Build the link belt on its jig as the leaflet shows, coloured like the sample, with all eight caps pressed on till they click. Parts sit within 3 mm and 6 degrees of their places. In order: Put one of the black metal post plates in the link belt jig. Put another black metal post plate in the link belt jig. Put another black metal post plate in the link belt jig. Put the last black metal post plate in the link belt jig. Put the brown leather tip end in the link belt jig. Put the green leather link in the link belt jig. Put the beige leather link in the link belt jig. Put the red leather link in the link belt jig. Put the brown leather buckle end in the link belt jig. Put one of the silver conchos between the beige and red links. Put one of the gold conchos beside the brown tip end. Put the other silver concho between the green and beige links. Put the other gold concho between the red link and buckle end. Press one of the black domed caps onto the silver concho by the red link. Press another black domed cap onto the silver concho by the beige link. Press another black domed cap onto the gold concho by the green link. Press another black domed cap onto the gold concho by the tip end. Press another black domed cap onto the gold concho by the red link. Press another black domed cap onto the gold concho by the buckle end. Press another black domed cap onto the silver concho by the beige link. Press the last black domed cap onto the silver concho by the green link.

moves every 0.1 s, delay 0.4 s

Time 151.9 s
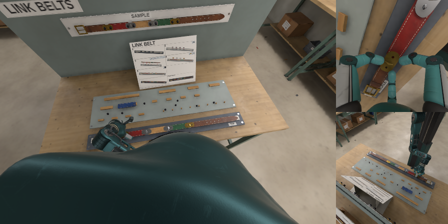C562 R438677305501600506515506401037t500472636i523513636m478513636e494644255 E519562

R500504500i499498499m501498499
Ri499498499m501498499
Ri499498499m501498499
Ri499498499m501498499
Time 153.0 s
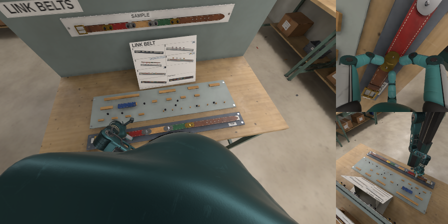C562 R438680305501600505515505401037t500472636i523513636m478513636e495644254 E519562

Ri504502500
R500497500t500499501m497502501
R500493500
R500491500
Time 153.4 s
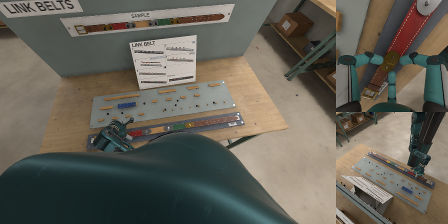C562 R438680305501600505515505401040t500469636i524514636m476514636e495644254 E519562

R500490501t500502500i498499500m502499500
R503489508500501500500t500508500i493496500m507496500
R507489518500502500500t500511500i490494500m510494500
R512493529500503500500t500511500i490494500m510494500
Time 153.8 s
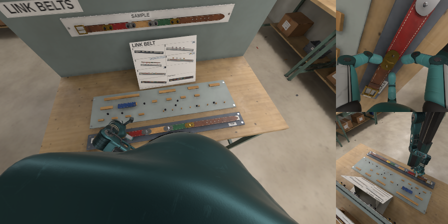C562 R438678305501600505515505401047t500468637i527516636m473516636e495644254 E519562

R515497538500504501500t500500499i499500499m501499499
R518500544499505501500t500501498i497498498m503498497
R519500547499506500500t500501500i496498500m503498500
R519500547499506500500i497498501m503498501
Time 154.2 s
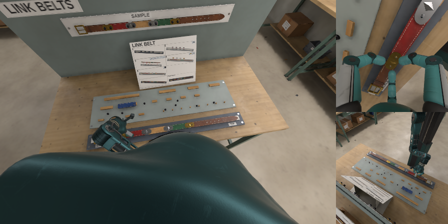C562 R440674310501600505514505401030t500477637i520512636m480512637e493643256 E519562

R519500547499506500500t500504501i497498501m503498501
R519500547499505500500t500500501i499500500m501500500
R519499547499505500500t500502499i497498498m503498498
R519500547499506501500t500502500i499500500m501500500
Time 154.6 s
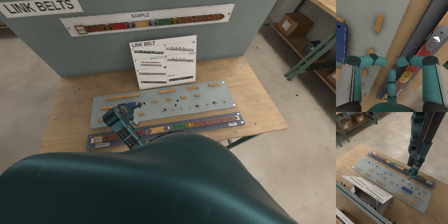C562 R447673328501600503506503400022t500479636i516509636m484509636e491642263 E519562

R519502546500506501500t500502499i499499499m502499499
R516506539500505500500t500503498i497498498m503498498
R512509530t500501500i501500501m499500501
R507509519501502500500
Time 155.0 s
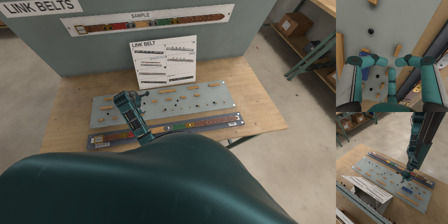C562 R455673347501600500498500400017t500482636i514508635m486508635e488638275 E519562

R504506510
R502503504
R501501502
hold
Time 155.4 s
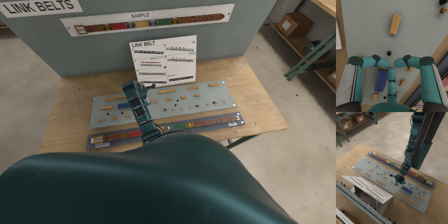C562 R461676362500600499493499400013t500484635i513507635m488507635e487633286 E519562

hold
hold
R500506499
R500512499
R500516499
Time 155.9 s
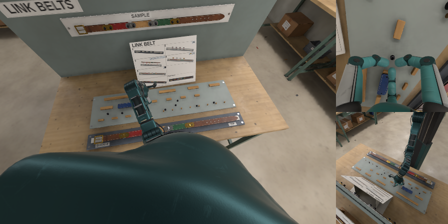C562 R461678364500600500492500400016t500484636i514508636m486508636e488632288 E519562

R500514499t500502500i499499500m501499500
R500511499t500502499i497498498m503498498
R500507500t500501500i499499500m501499500
R500504500t500502499i497498498m503498498
Rt500500501i500500501m500500501
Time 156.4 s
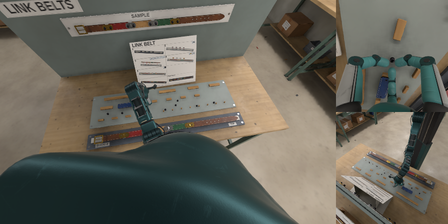C562 R461681364500600500492500400016t500484636i514508636m486508636e488633287 E519562

hold
Rt500499501i501501501m501499501
Rm504498500
hold
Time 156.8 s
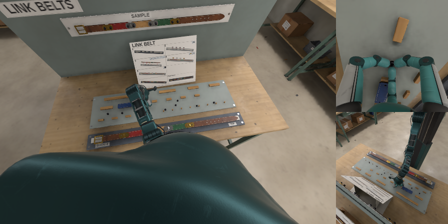C562 R461685364500600500492500400011t500486636i512507636m488507636e488633287 E519562

Rm504498500
Rt500502498i497498498m502499498
Rt500504498i495497497m503498497
Rt500505497i494497496m503498496
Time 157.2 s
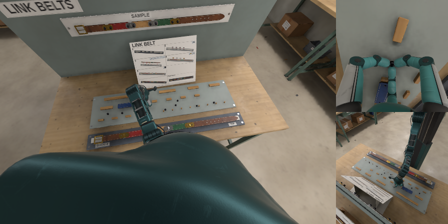C562 R461685364500600500492500400010t500485637i513507636m490506636e488633287 E519562

Ri494497496m504498496
Rt500505497m505497496
Ri493496496
hold
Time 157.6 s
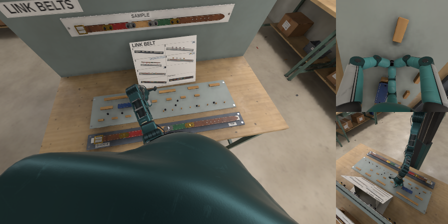C562 R461685364500600500492500400008t500486636i512507636m492504635e488633287 E519562

R500499500
R500497500
R500493501
R500490501
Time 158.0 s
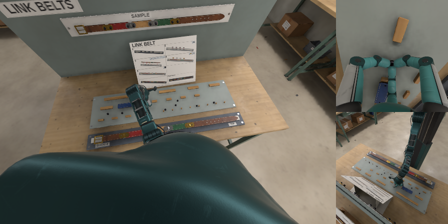C562 R461685364500600500492500400007t500486636i512507636m492504635e488633287 E519562

R500487499
R501483495i493496495m504498497
R501480490
R501481477
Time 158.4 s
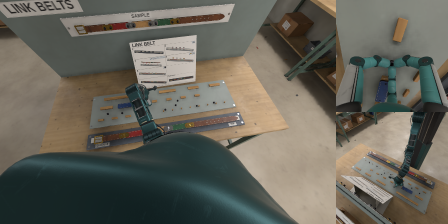C562 R461683364500600500492500400007t500486636i512507636m492504635e488633287 E519562

R502485464i492496494
R503493453t500506496i491496493m505497496
R504498449t500507496i490495493m506496496
R504500447i490495492m507496495
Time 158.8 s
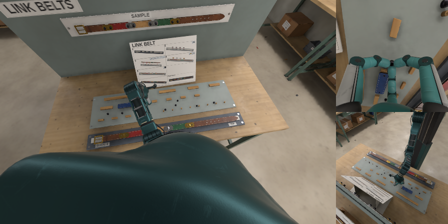C562 R462676361500600501492501400007t500486636i512507636m492504635e488633286 E519562

R504500447t500507495i490495492
R504501447i490495492
R504502447
R504502454
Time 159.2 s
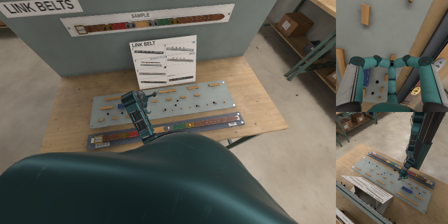C562 R463673342500600501492501400007t500486636i512507636m492504635e492639274 E519562

R503503463
R501503476
R501502486t500505497i493497495m504498498
R500501494i492497495
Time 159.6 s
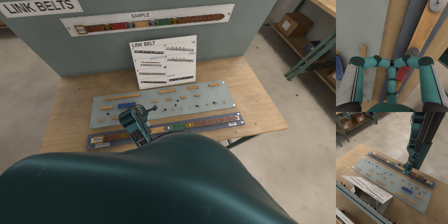C562 R465673321500600501492501400007t500486636i512507636m492504635e499644258 E519562

Ri492497495
R500501499i492497494
hold
hold
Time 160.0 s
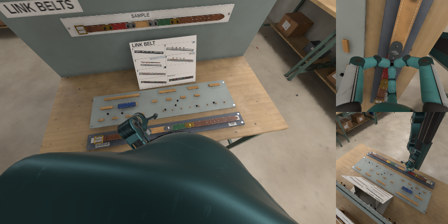C562 R466674312500600501492501400007t500486636i512507636m492504636e504645250 E519562

hold
hold
R500504500
R500508499
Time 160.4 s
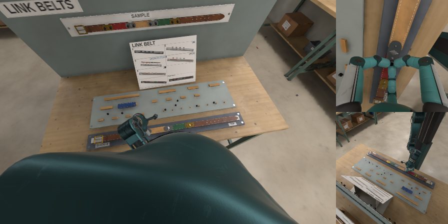C562 R466674311500600500492500400007t500486636i512507636m492504636e505645250 E519562

R500509499
R500507500
R500506500
R500505500
R500504500
R500504500t500505496i492497494m504498497
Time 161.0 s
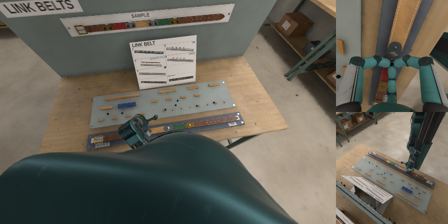C562 R466677311500600500492500400007t500486636i512507636m492504636e506645249 E519562

R500505500i492497494
R500506500t500506496i491496493m505497496
Rt500507496i490495493m506497496
Ri489495493
